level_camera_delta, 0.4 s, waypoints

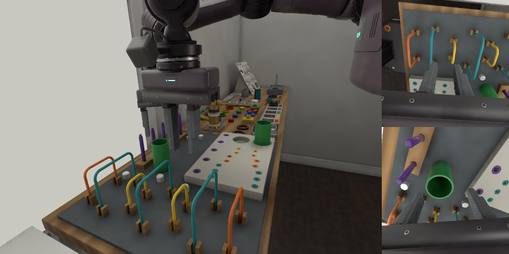R -93 194 527, 2 99 -13, 100 -1 6, 72. L -19 135 300, 0 100 0, -90 0 44, 26. Base. Camera 327, -2 33 94, 100 5 0

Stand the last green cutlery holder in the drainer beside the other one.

R490511498500500500500 L501500501 B500500500
